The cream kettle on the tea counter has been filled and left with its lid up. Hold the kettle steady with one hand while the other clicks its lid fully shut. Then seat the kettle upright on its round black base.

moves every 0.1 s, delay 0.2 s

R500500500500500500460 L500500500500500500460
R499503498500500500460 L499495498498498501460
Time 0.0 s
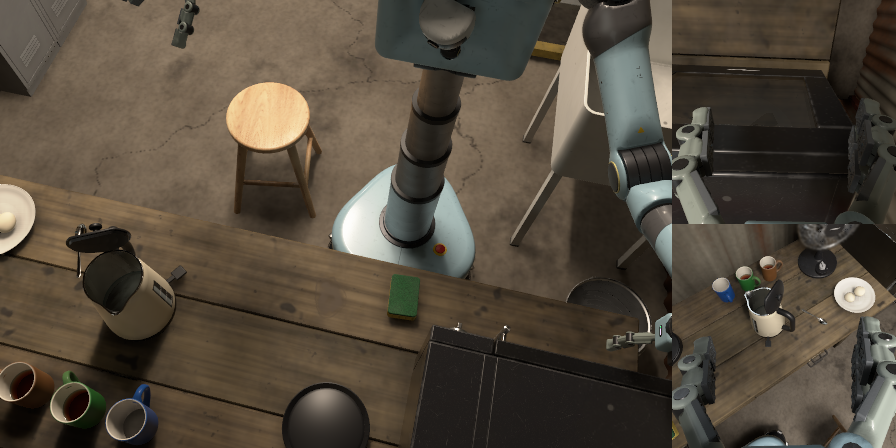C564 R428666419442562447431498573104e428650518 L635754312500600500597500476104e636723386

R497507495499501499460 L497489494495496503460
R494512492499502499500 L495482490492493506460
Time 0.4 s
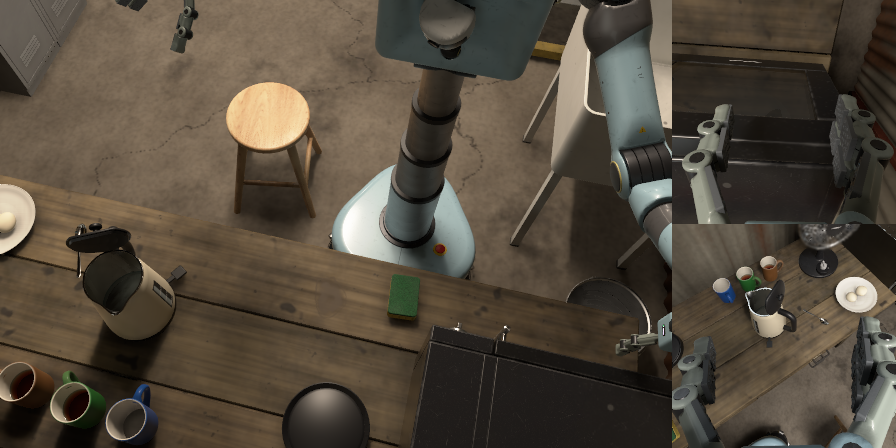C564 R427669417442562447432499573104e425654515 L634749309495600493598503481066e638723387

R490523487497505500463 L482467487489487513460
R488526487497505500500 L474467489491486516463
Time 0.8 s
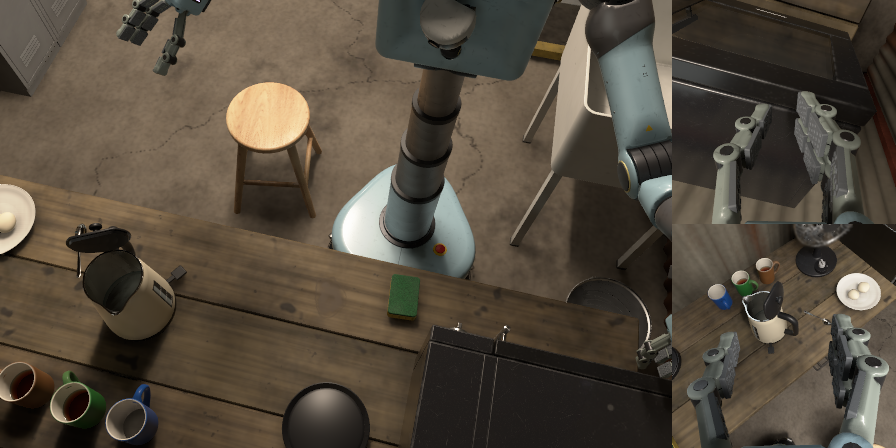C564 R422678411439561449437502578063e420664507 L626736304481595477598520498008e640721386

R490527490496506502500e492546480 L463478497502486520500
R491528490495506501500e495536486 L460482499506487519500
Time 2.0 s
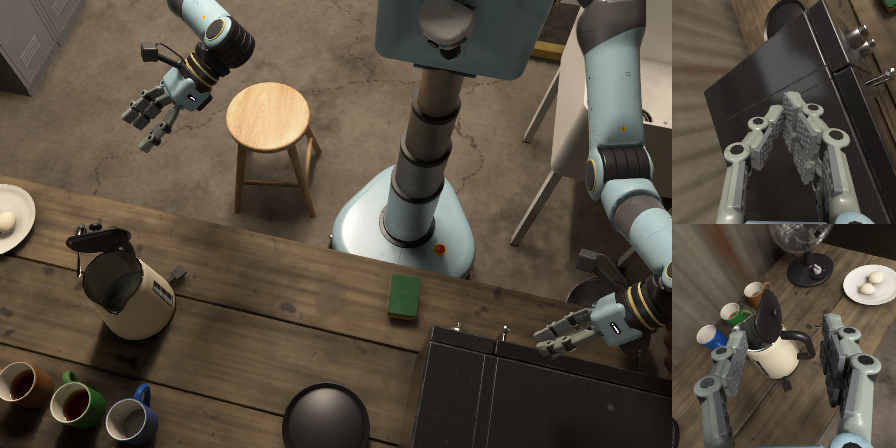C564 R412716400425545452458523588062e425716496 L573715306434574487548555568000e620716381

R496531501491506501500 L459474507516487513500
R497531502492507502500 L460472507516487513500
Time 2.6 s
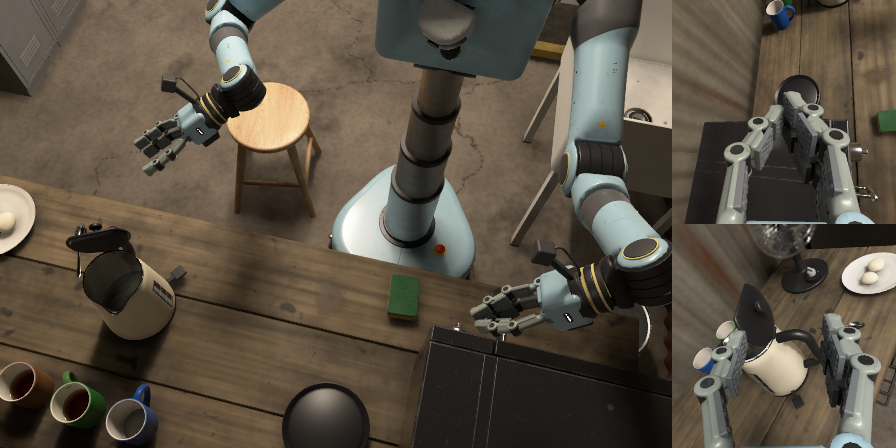C564 R409734400417534456468537587062e441739499 L550699311420560490516536592000e609712380

R500531502494508504500 L463472506516489514500
R500529502495507504500 L465476505515490514500
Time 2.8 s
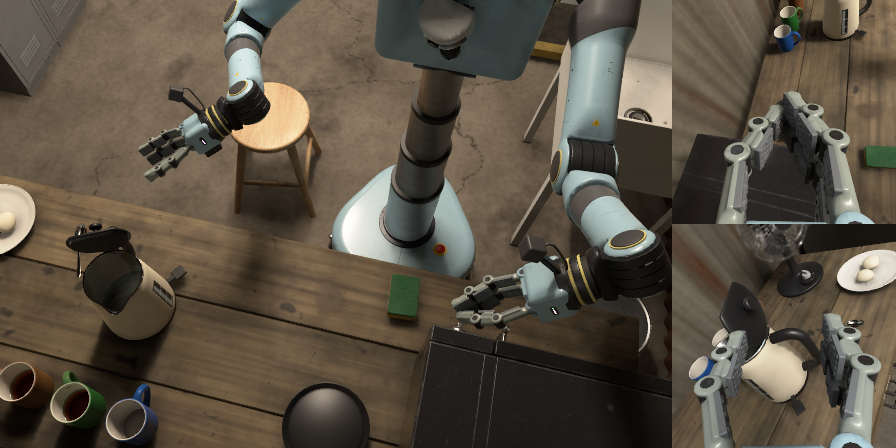C564 R409743401413528460474542587062e455751500 L540692313415551489502523597000e603711380

R501526501496506503500 L469482505513492512500
R502520500496504503500 L475488505511494509500
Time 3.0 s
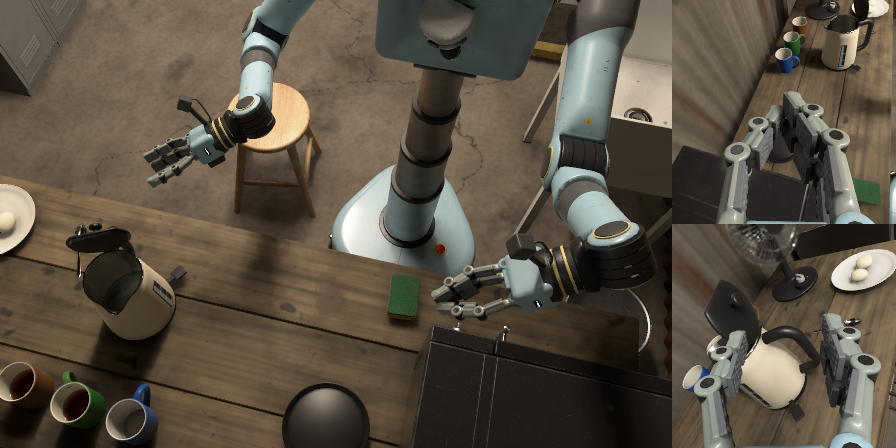C564 R408749401410524464477544587062e463756499 L532686314411544488493511599000e599710381

R502515499497503502500 L480491503508495507500
R501510499498502501500 L487495502505497505500
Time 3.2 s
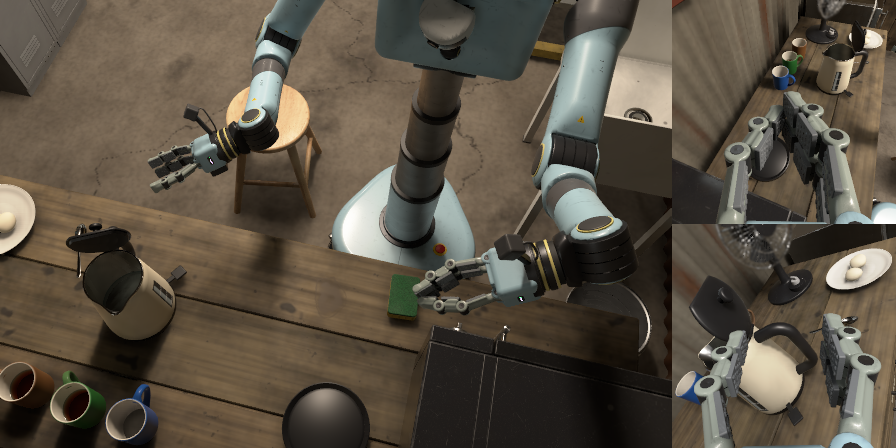C564 R409754401408521467479546586062e469759498 L526684315409539488488502599000e596711382

hold
hold
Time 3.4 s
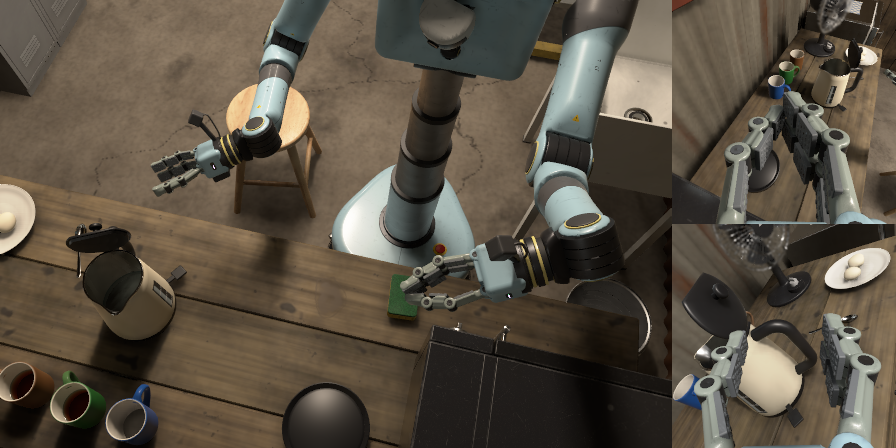C564 R409756400407520468480548586062e471760497 L523683315408536487485497599000e594711383

R501499501
hold
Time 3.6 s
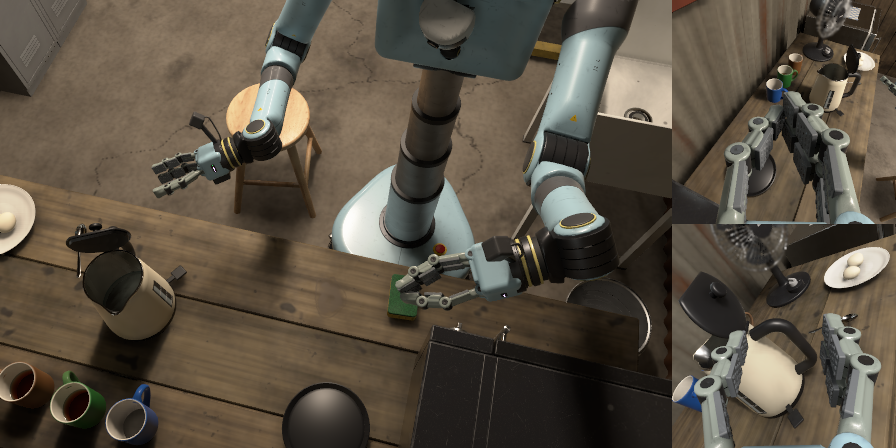C564 R409756400407520468480548586062e472760497 L523683315407536487485497599000e594711383

L500500500
R500500500
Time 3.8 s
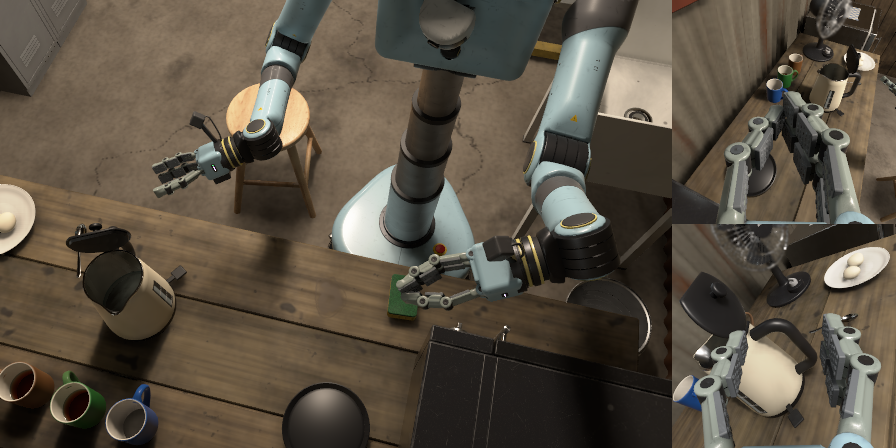C564 R409756401407520468480548586062e472760497 L523683315407535487485497599000e594711383

R500503500e501504499 L500504500e500505500
R500510500e501511499 L500510501e500511500
R500517500e500518499 L500518500e500519500
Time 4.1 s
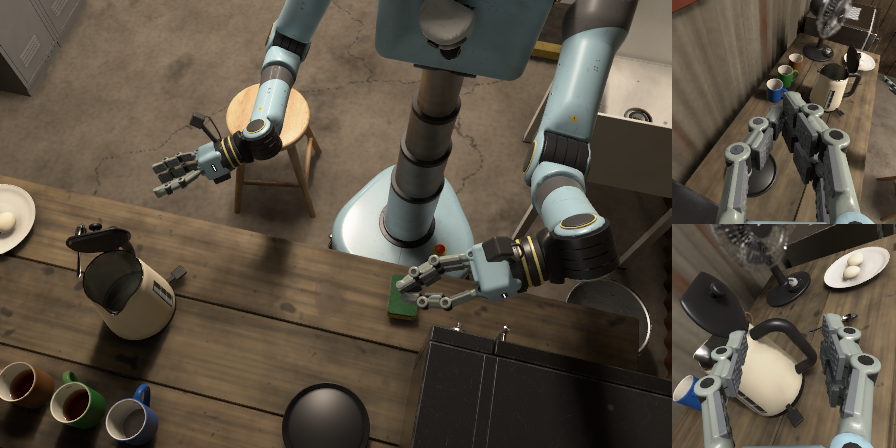C564 R409757400407520468480548586062e472760497 L523683315407535487485497599000e594711383

R500522500e501522500 L500523500e500523500
R500527500e503523500 L500527500e500527501
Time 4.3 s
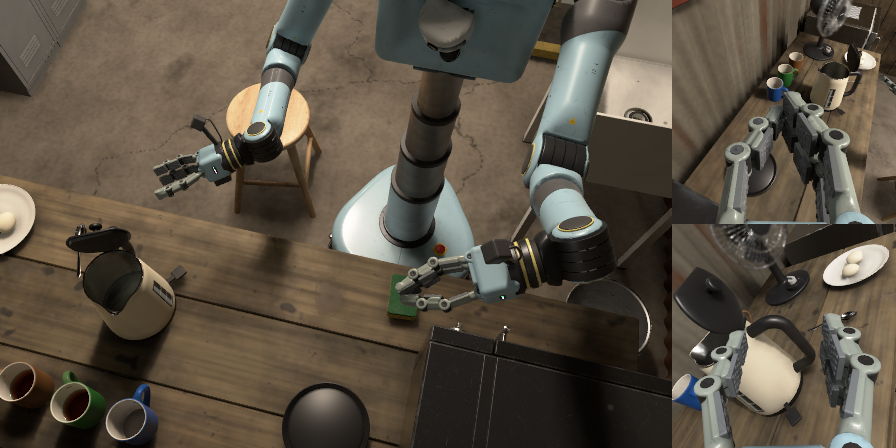C564 R409761400407520468481548586062e472764497 L523687315407535487485497599000e594716383

R501525501e502522500 L501524500e500525501
R501523501e501522500 L501523500e500524500
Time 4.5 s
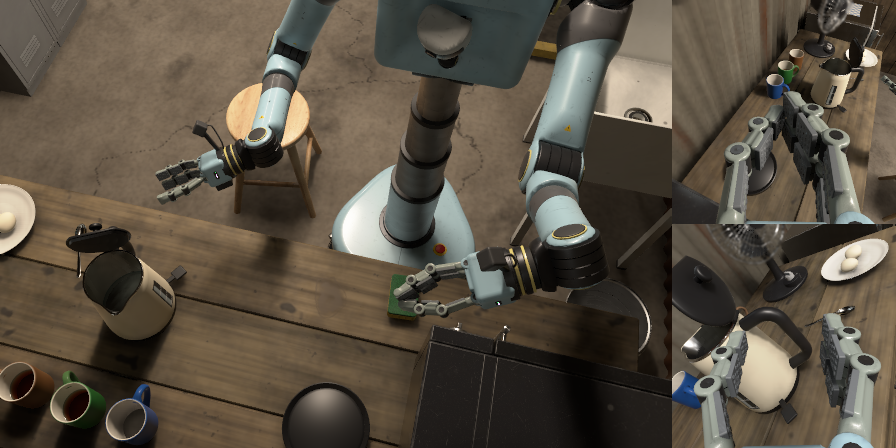C564 R409766400407520468481548586062e472769497 L523693315407536487485497599000e594721383

R500521501501500500500e500521500 L500521501e500523499
R500521501e499521500 L500521501501500500500e499523500
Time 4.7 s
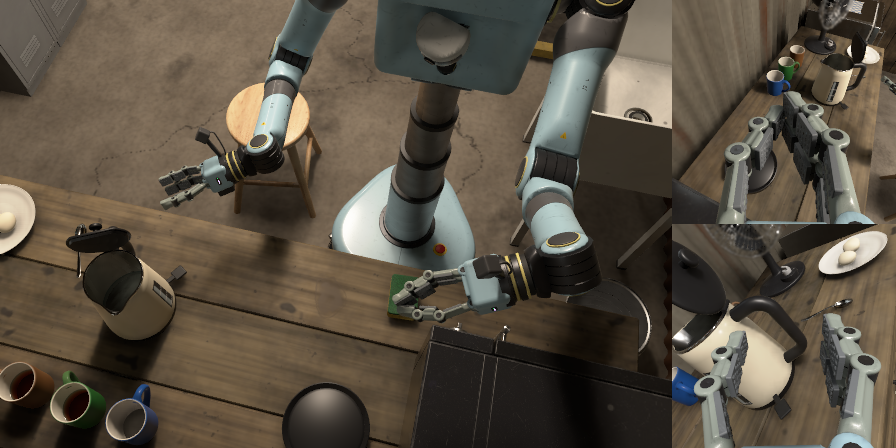C564 R409771400407520468480548586062e472773497 L523698315407535487485497599000e594726383

R500520500e499521500 L500520500e499522499
R500521500e500521500 L500521500e499523499
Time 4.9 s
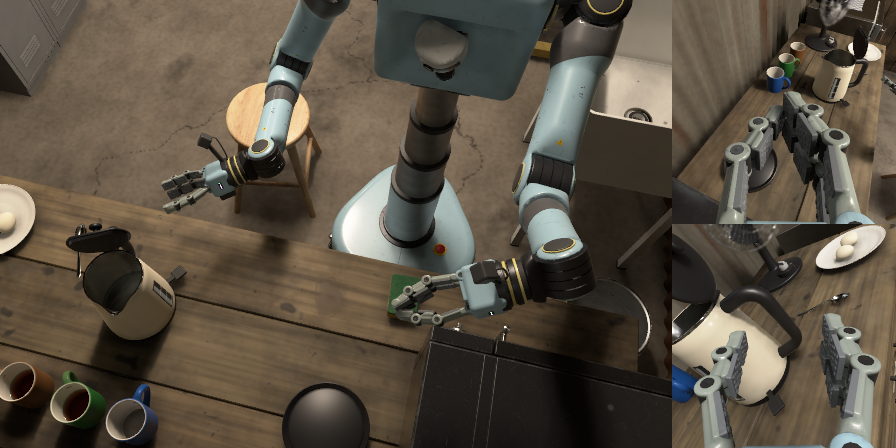C564 R409776400407520468481547586062e472778497 L523703315407536487485497599000e594731383

R500519500e499521500 L500520500e499522499
R500520500e499521500 L500520501e499523499
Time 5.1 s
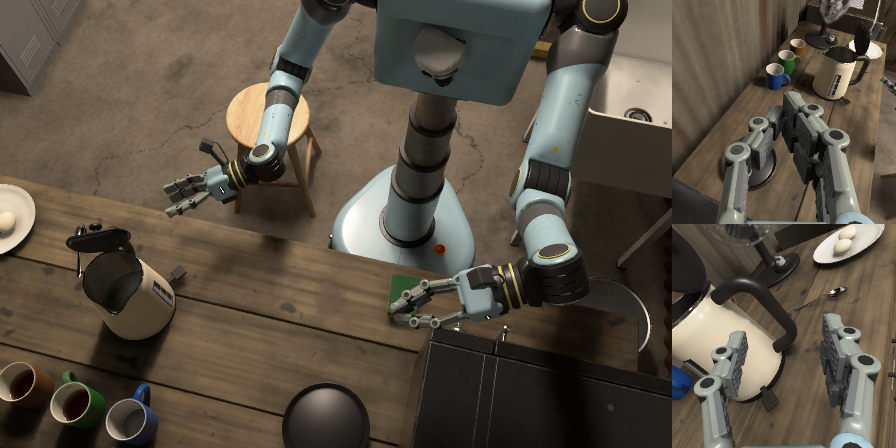C564 R409780400407520468481547586062e472780497 L523706315407536487485496599000e594733383

R500520500e499521500 L500520501e499523499
R500519500e499521500 L500519501e499522499
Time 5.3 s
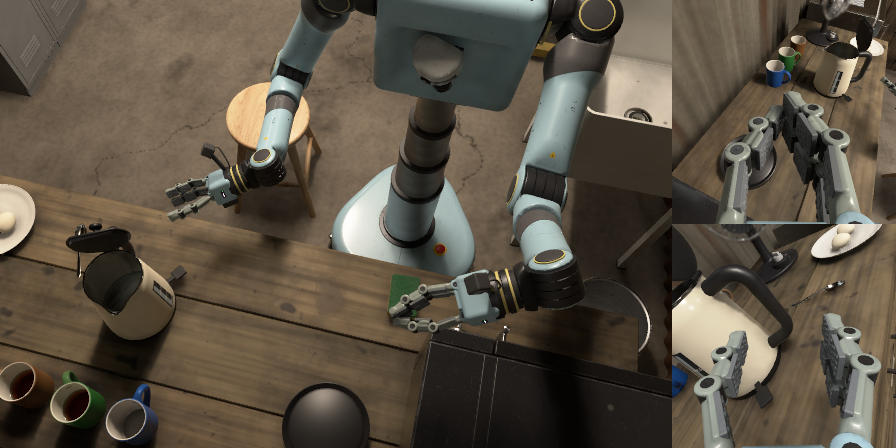C564 R409785400407520468481547586062e472787497 L523712315407536487485496599000e594741382

R500514500e497520500 L501514500e499519497
R500508501e497513500 L501507501e499512498
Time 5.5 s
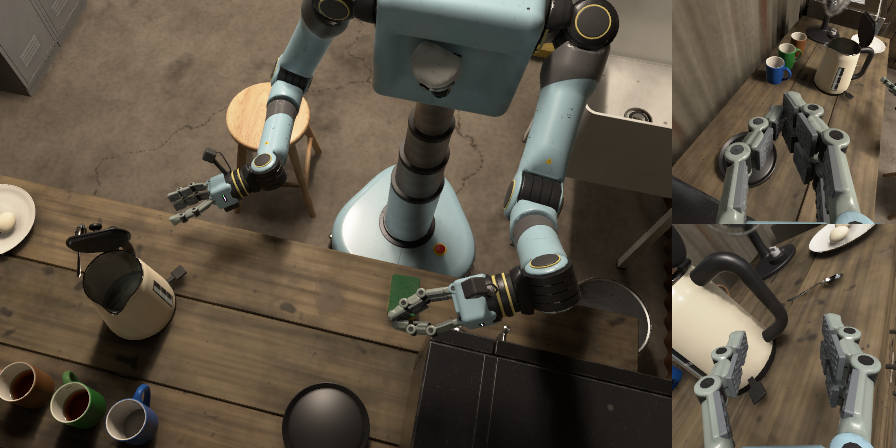C564 R409788400407520468481547586062e472789497 L523715315407536487485496599000e593743382

hold
L500498501499500500500
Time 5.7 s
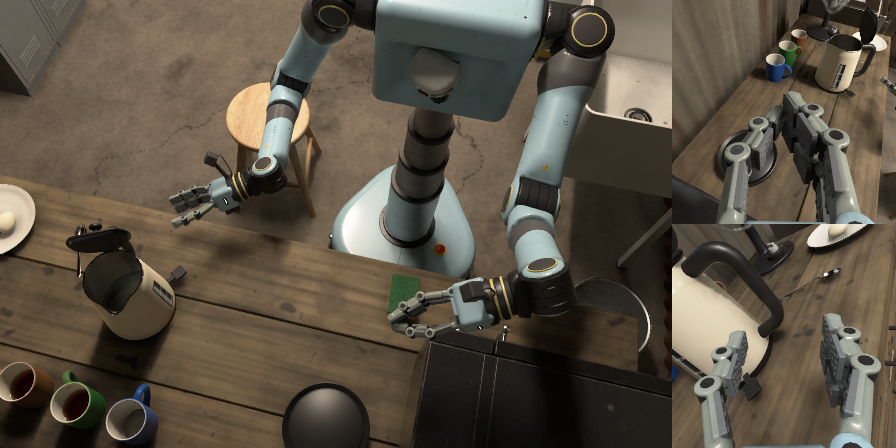C564 R409792400407520468481547586062e471795497 L523718315407536487485496599000e593748381

hold
R500500500
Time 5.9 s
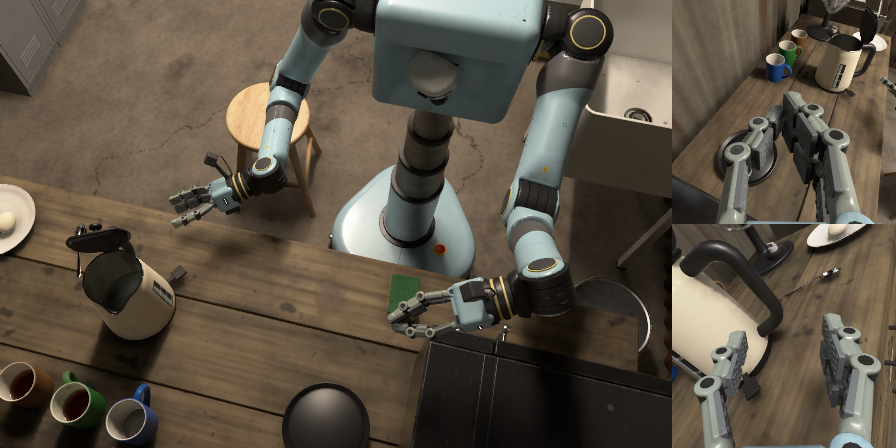C564 R409791401407520468480547586062e470794497 L523717315407535487485497599000e593748381

hold
R497497497499500500500
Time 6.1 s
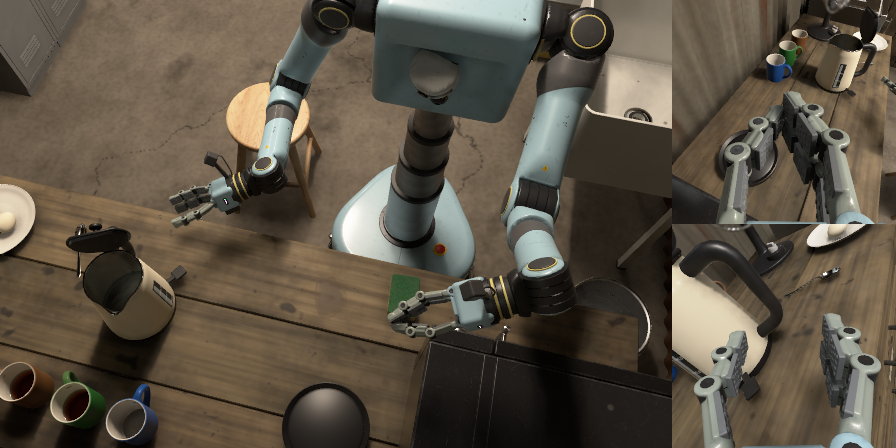C564 R409791400407520468481547586062e470794497 L523718315407535487485497599000e593748381

R491494492
R484490486499500501500
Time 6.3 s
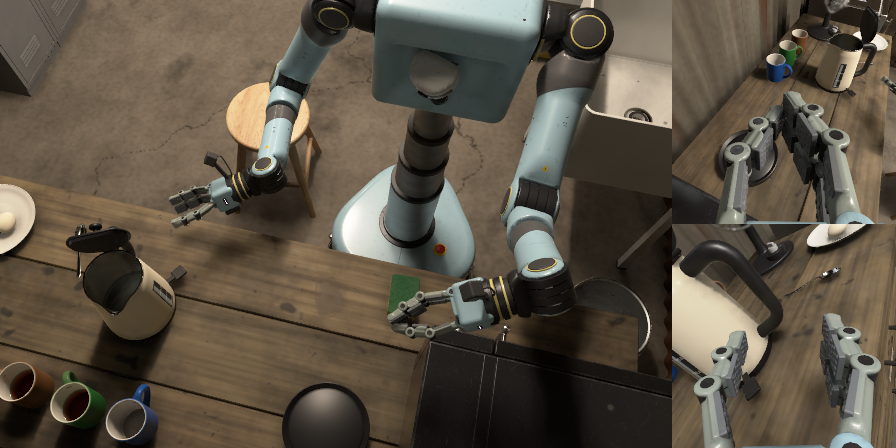C564 R408791400407520468481547586062e470794497 L523718315407535487485497599000e593748381

R478489482499500501500
R473489480498500500500
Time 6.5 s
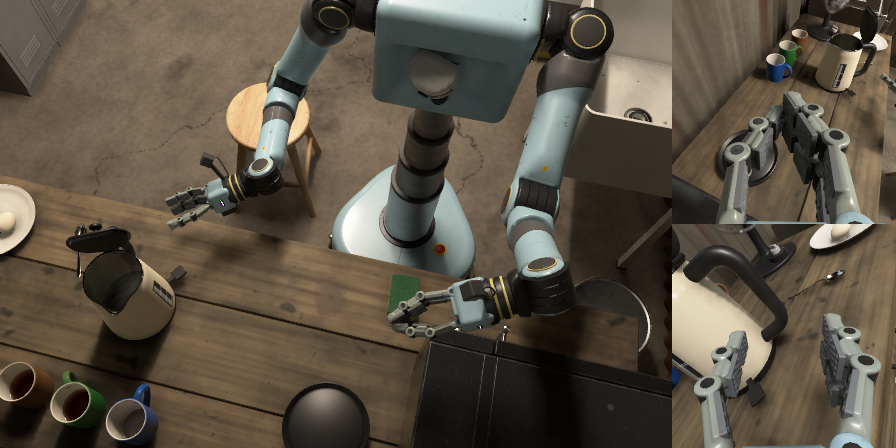C564 R405789397407519468480548586062e467793494 L523718315407535487485497599000e593748381

R470491481498500500500
R469495482498500500500
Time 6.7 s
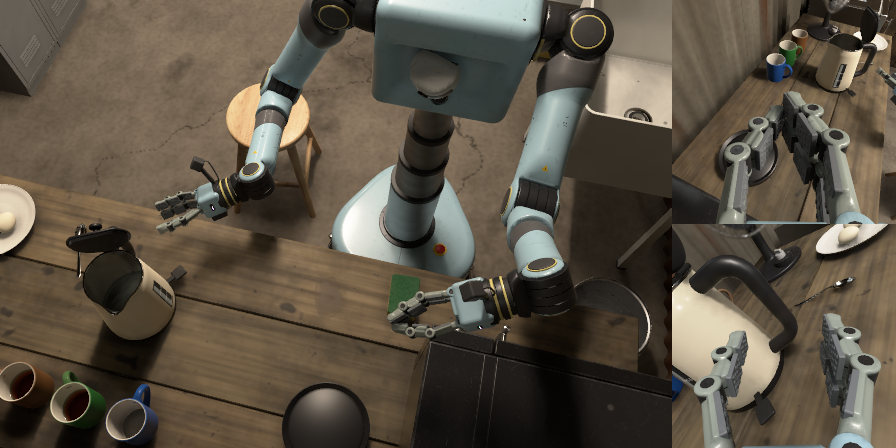C564 R399787393407519468480549585062e463792489 L523718315407535487485497599000e593748381

R470500485
R473502488
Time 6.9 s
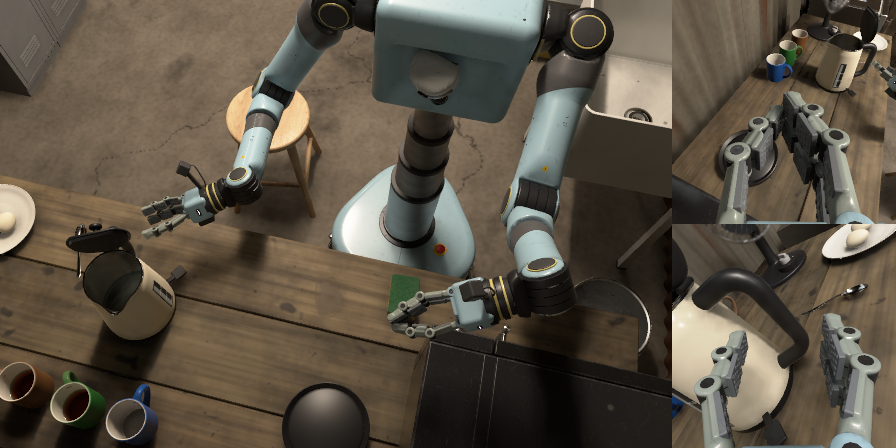C564 R392785389407518468481550584062e459790486 L523718315407535487485497599000e593748381

R477503491
R482503494
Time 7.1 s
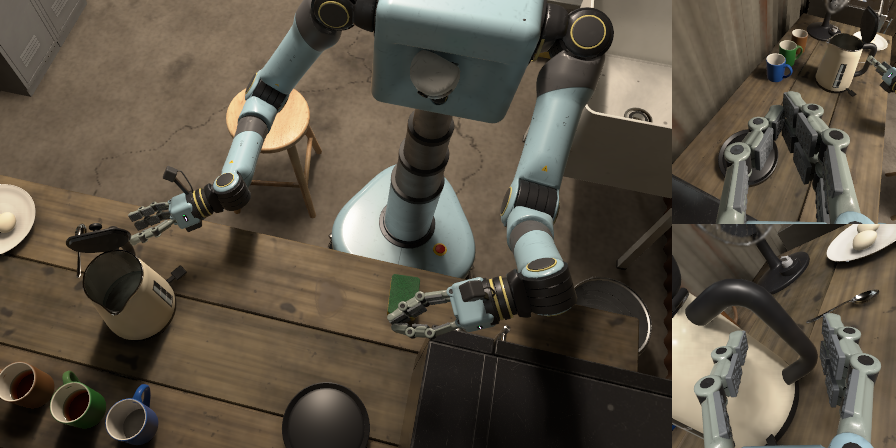C564 R386786386407518468481550584062e456788483 L523718315407536487485497599000e593748381

R488503496
R493501498
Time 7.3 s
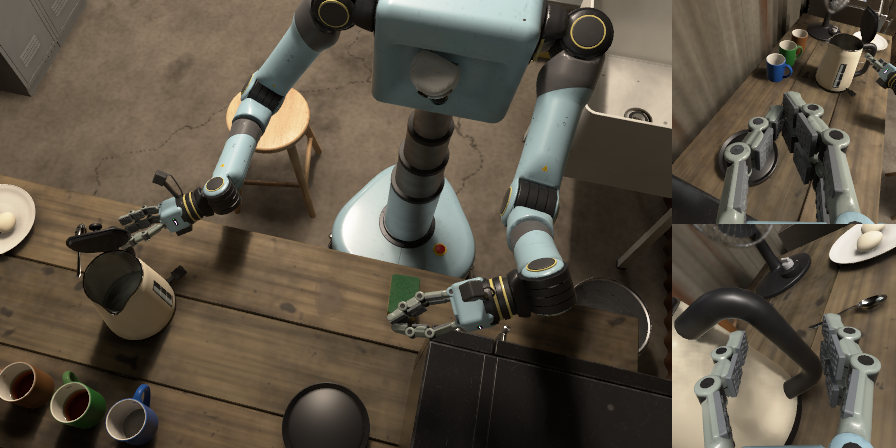C564 R382786385407518468481550584062e454787481 L523718315407536487485497599000e593748381

hold
hold
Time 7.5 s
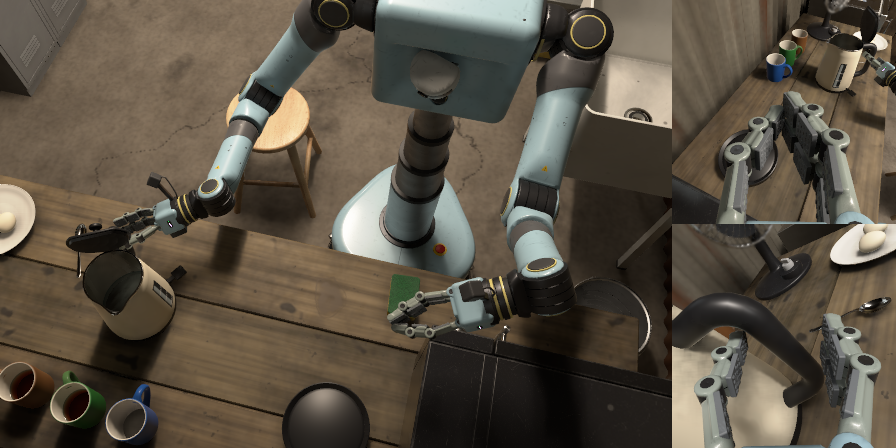C564 R380787384407518468481550584062e453786480 L523718315407536487485497599000e593748381

R500500500
hold
hold
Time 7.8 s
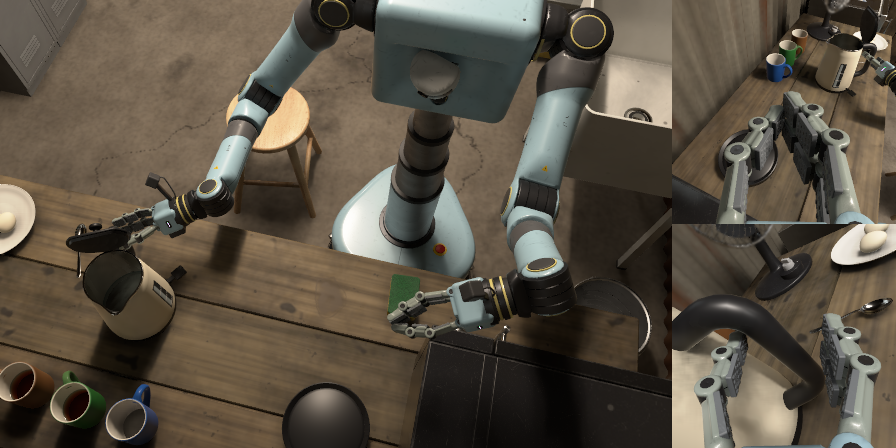C564 R380787384407518468480550584062e453786480 L523718315407536487485497599000e593748381

R501500501500500500481
hold
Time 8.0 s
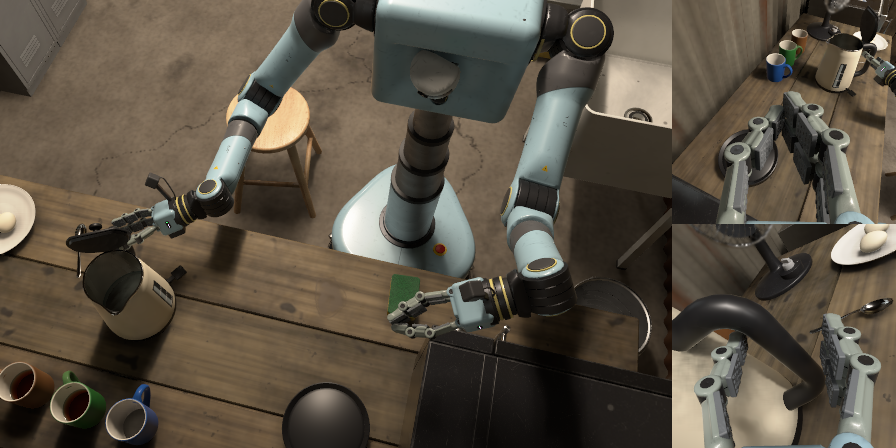C564 R380787384407518468480550584062e453786480 L523718315407536487485497599000e593748381

hold
hold
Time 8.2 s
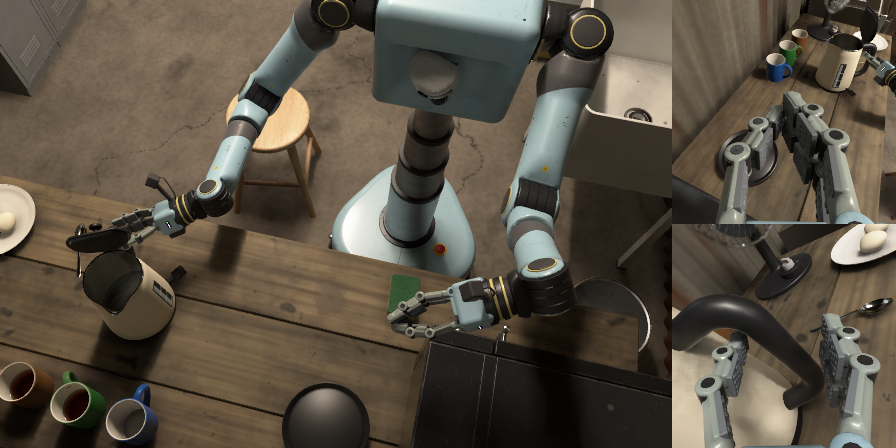C564 R380787384407518468480550584052e453786480 L523718315407536487485497599000e593748381

hold
hold
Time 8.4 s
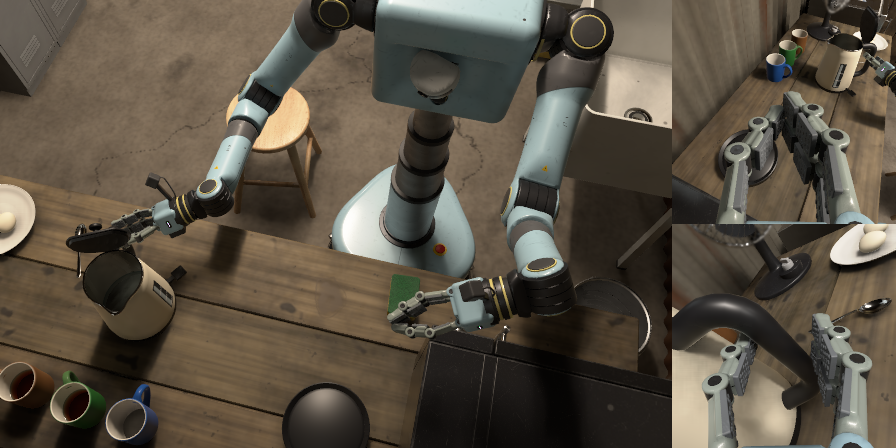C564 R380787384407518468480550585046e453786480 L523718315407536487485497599000e593748381

R500499500499500500495
hold
hold
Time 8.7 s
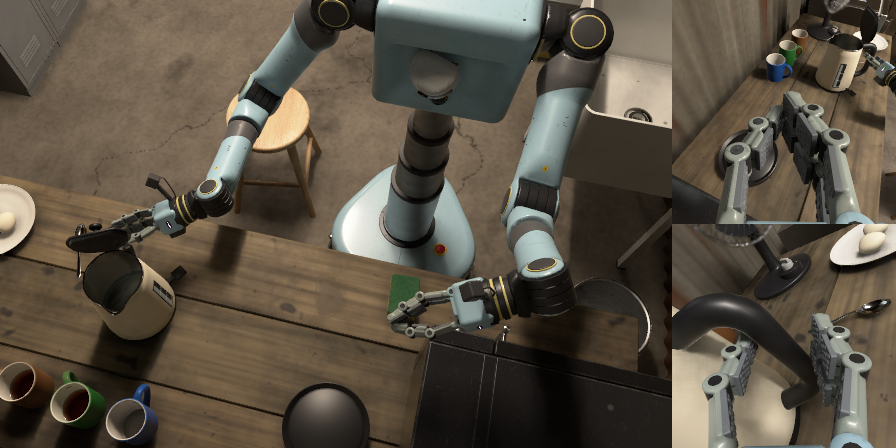C564 R380787384407518468480549585046e454786480 L523718315407536487485497599000e593748381

hold
hold
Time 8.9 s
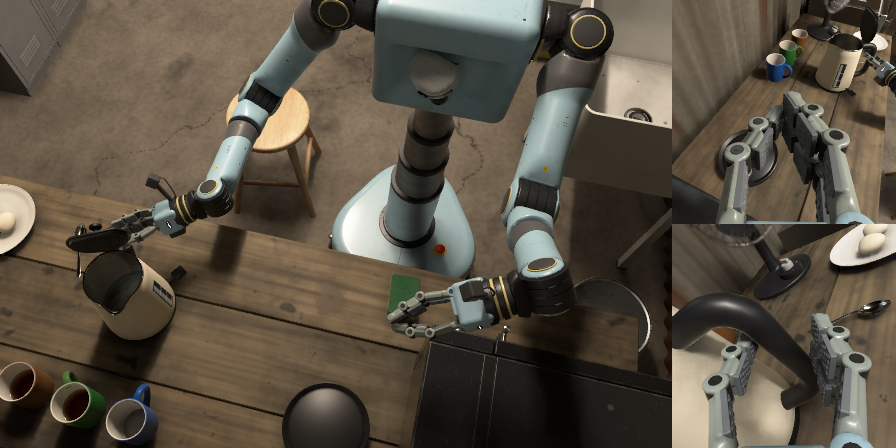C564 R380787384407518468480548585045e454786480 L523718315407536487485497599000e593748381

R500495499 L500499500
R500490499 L500498500
R501482499 L500497500
R502474499496499500500 L502496501
